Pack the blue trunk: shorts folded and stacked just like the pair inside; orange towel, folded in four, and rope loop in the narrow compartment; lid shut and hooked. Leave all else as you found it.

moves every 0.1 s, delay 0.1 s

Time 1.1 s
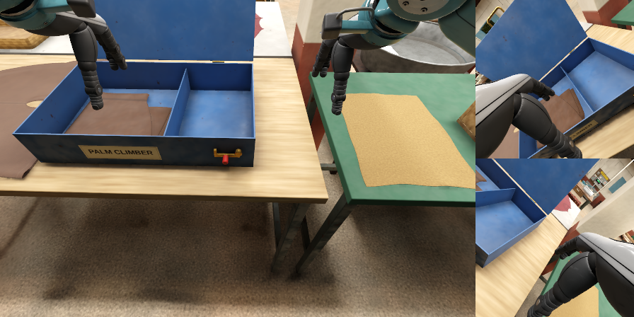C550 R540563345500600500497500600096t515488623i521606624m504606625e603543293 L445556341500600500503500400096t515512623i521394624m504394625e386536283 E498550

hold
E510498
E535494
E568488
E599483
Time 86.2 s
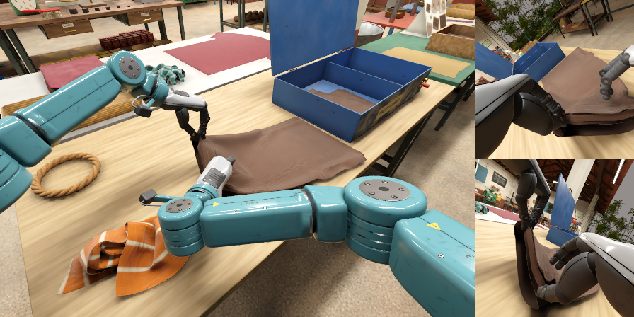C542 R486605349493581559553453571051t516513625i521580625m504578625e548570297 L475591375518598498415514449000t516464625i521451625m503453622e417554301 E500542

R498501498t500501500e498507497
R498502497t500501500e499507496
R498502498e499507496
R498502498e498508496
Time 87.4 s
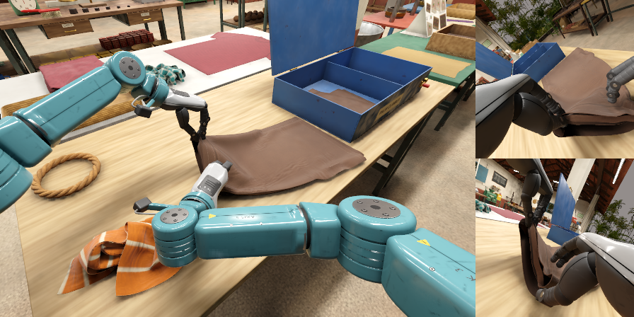C542 R484607346493581559553453571054t515512624i521581626m504581625e546577294 L475592375517598498415514449000t516464625i521451625m503453622e417554301 E500542

R499501498
hold
hold
hold
R499502501
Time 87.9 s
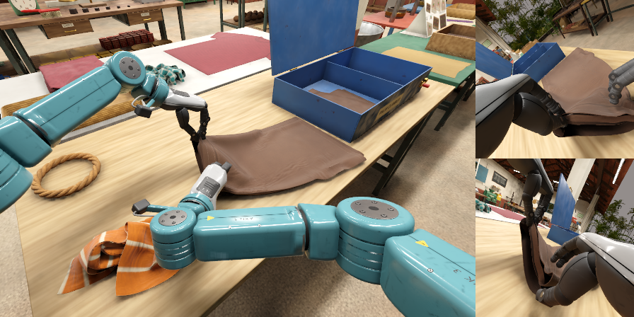C542 R483608346493581559553453571054t515512624i521581626m504581625e546577294 L475592375517598498415514449000t516464625i521451625m503453622e417554301 E500542

R498503503
R497504504
R496505505
R496507506
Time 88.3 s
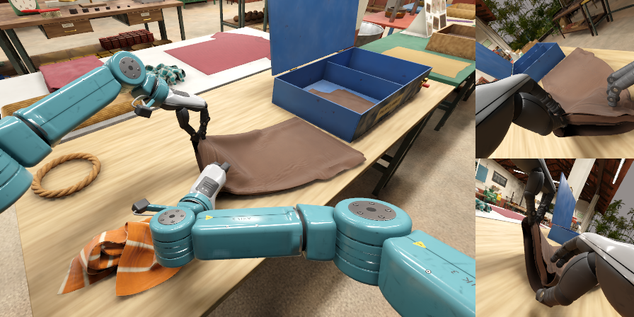C542 R482609347493581559553453571054t515512624i521581626m504581625e545577294 L475592375517598498415514449000t516464625i521451625m503453622e417554301 E500542

R496507507
R497506508
R499505507
R500503506
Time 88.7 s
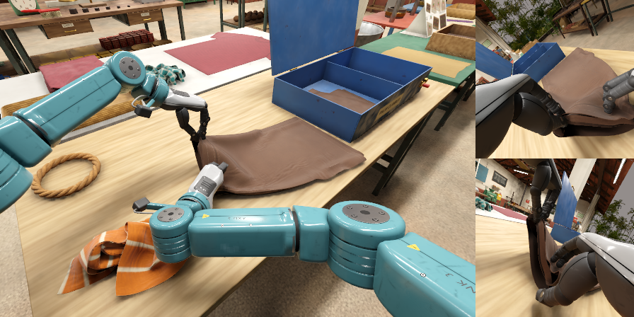C542 R481612350493581559553453571054t515512624i521581626m504581625e542578293 L475592375517598498415514449000t516464625i521451625m503453622e417554301 E500542

R501501505
R503500505
R504500506
R505501507
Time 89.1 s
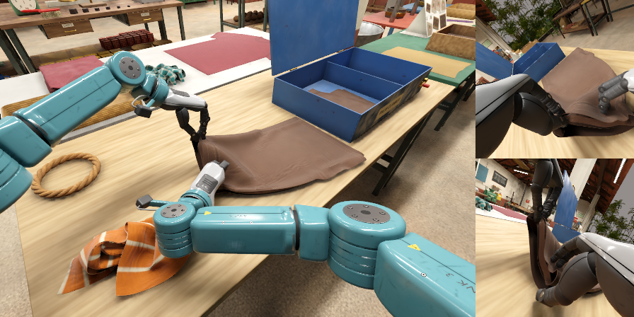C542 R482612352493581559553453571054t515512624i521581626m504581625e543578293 L475592375517598498415514449000t516464625i521451625m503453622e417554301 E500542

R506501508
R508500508
R508500508
R508500508e506496504
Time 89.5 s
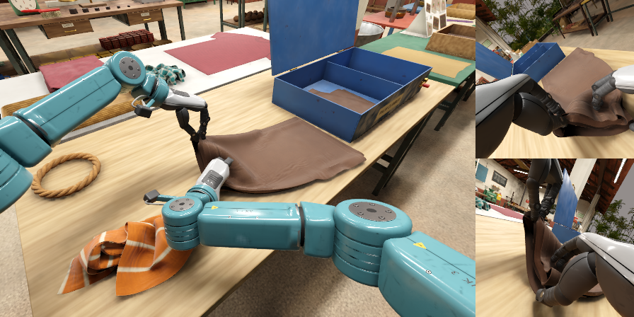C542 R485613355493581559553453571054t515512624i521581626m504581625e545578293 L475592375517598498415514449000t516464625i521451625m503453622e417554301 E500542

R507500507
R506500506
R504500504
hold
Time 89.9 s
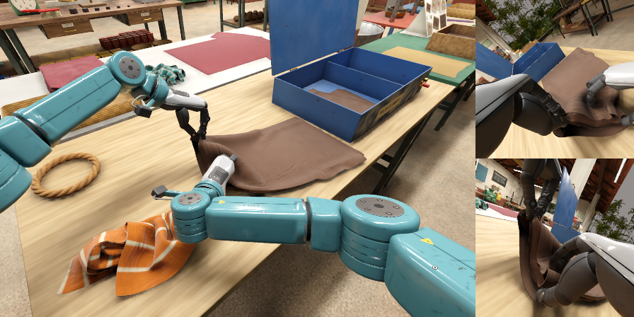C542 R487612358493581559553453571054t515512624i521581626m504581625e547577294 L475591375517598498415514449000t516464625i521451625m503453622e417554301 E500542

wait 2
R501501501t500505500i500495500m500495500
R501502502
R501503503t500505500i500495500m500495500
R501503503t500504500i500494500m500495500
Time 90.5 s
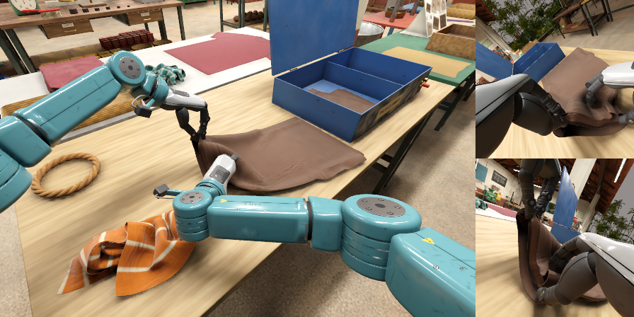C542 R488613359493581559553453571048t515515624i521577626m504578625e548577295 L475591375517598498415514449000t516464625i521451625m503453622e417554301 E500542

R501503503t500504500i500494500m500495500
R501502502t500504500i500494500m500495500
R501502502t500504500i500494500m500496500
R501502503t499504500i500494500m500496500
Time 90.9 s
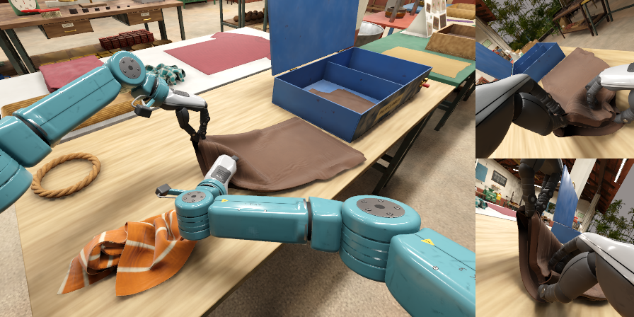C542 R488614360493581559553453571037t516519624i521571626m504572625e548577294 L475591375517598498415514449000t516464625i521451625m503453622e417554301 E500542

R501503503t499504500i500494500m500496500
R501503502t499505500i500494500m500496500
R500502501t500505500i500493500m500496500
Rt500505500i500493499m500496500
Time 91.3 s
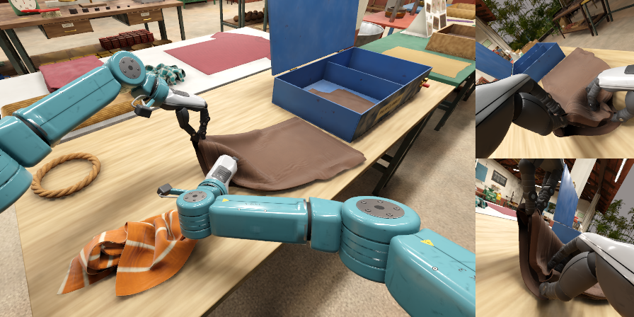C542 R488615361493581559553453571027t515523625i521564626m504567625e548577294 L475591375517598498415514449000t516464625i521451625m503453622e417554301 E500542

Rt500505500i500493499m500496500
Rt500506500i500494500m500495500
R500499500t500506500i500495500m500495500
Rt500506500i500495500m500495500
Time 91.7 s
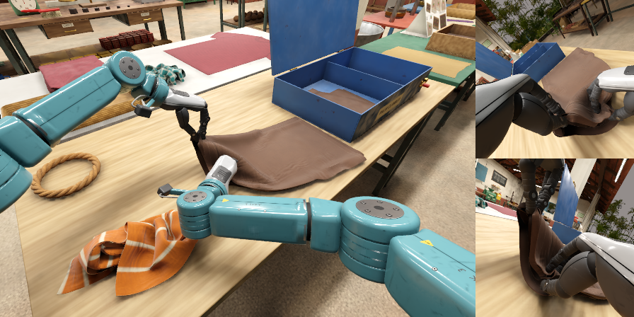C542 R489615361493581559553453571015t515529625i521556626m504562625e547577294 L475591375517598498415514449000t516464625i521451625m503453622e417554301 E500542

R500498501t500506499i500494499m500495500
Rt499506500i500494499m500495500
R500498501t499506500i500495499m500495500
Rt500507500m500495500
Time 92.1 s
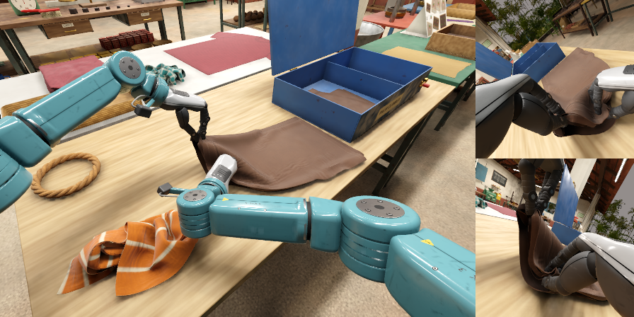C542 R488615361493581559553453571005t516533625i521551626m504556625e547577294 L475591375517598498415514449000t516464625i521451625m503453622e417554301 E500542

Rt500504499m500494500
Rm500494500
Rt500513497i499493498m500496498
Rt502530489i497483493m500493495
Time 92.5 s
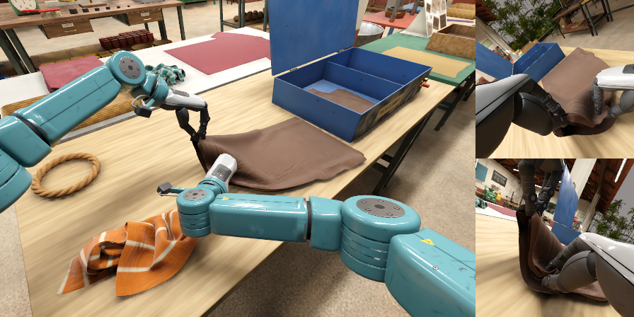C542 R488614361493581559553453571002t515533626i522551626m504551627e547577294 L475591375517598498415514449000t516464625i521451625m503453622e417554301 E500542

Rt505543479i496475487m501488492
Rt506547474i495471484m501485491
hold
hold
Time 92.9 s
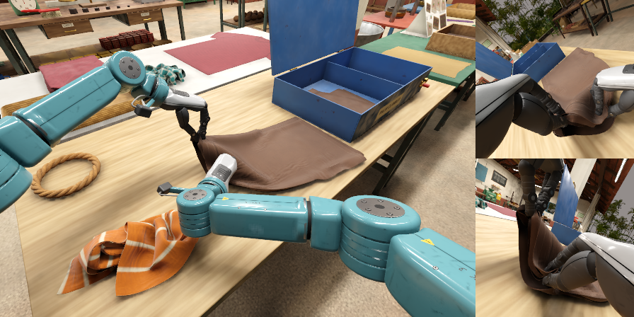C542 R488614361493581559553453571000t515536626i522549625m503550625e547577294 L475591375517598498415514449000t516464625i521451625m503453622e417554301 E500542

Rt507546474
Ri496472483
R500499500
R500497500 L500499500
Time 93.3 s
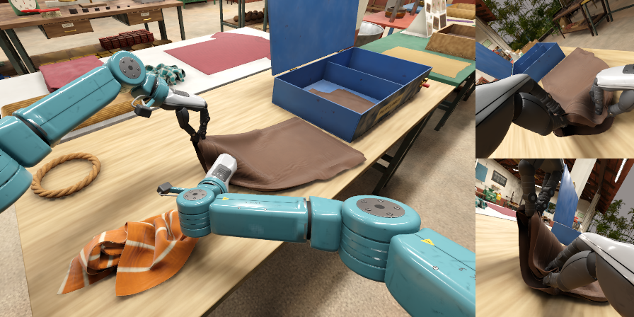C542 R488614361493581559553453571000t515537625i522549625m506551626e547577294 L475591375517598498415514449000t516464625i521451625m503453622e417554301 E500542

R502494499499501501500 L500498501
R503491499498501501500 L501497501
R504489499497500501500 L502496502
R504487500497500501500 L502495502
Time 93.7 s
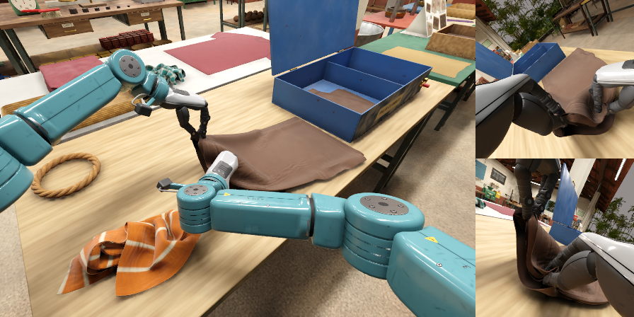C542 R489611361493582557554455571000t515537625i522550625m506551626e548576295 L476591375517598498415514449000t516464624i521451625m503453622e418553301 E500542

R504485499497500501500 L502494502
R504484499497501501500e506490505 L502495502
R505484499496501501500 L503495502
R505485499496501501500 L503495503
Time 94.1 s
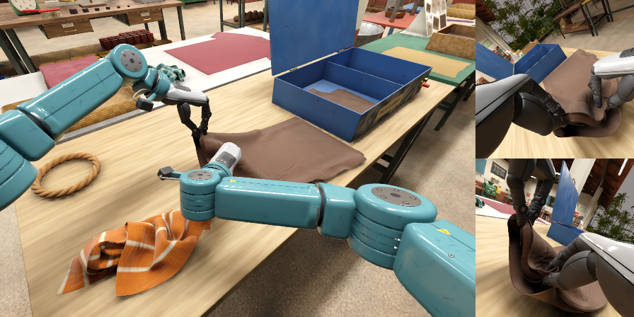C542 R491605361492584553555459573000t515537625i522550625m506551626e551573297 L477589376517598498415514449000t516464624i521451625m503453622e419552301 E500542

R505485499497500501500 L502495503
R505485499497500501500 L502494502
R505485499496501500500 L503494502
R505485499496501501500 L503495502
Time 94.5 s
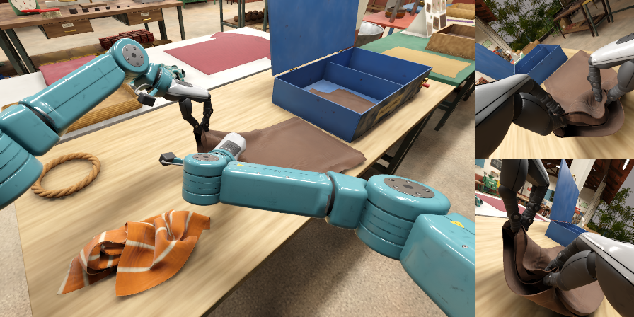C542 R493598360491587548556464575000t514537625i522550625m506551626e554569298 L478586377517598498415514449000t516464624i521451625m503453622e422550302 E500542

R505485499497500501500 L502495502
R504486499497500501500 L501495502
R503489499 L502496502
R503492500498501500500e502493502 L502497502
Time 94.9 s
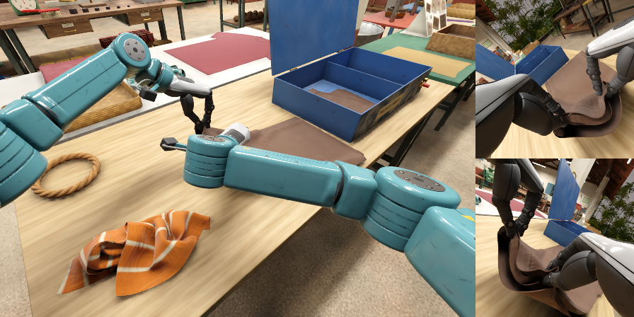C542 R495593359490589545557468576000t514537625i522550625m506551626e555567299 L479584378517598498415514449000t516464624i521451625m503453622e424549303 E500542

R502495500e502494502
R501497500
hold
hold
hold
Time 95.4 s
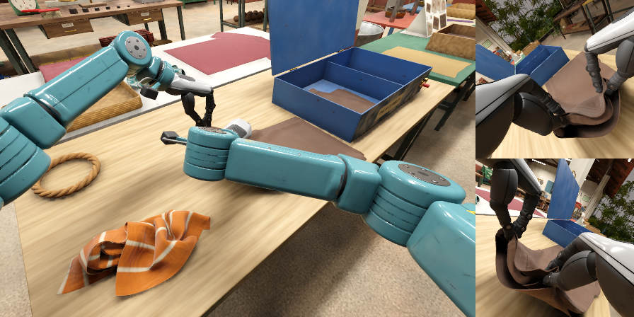C542 R496591359491589544557469576000t514537625i522550625m506551626e556565300 L479584378517598498415514449000t516464624i521451625m503453622e425548303 E500542

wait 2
R501497499 L500497500
R502494498499499500500 L500495500501499500500
R505489498498499500500 L501491500501498499500
R506485497497500500500 L500489499501497499500e491494498
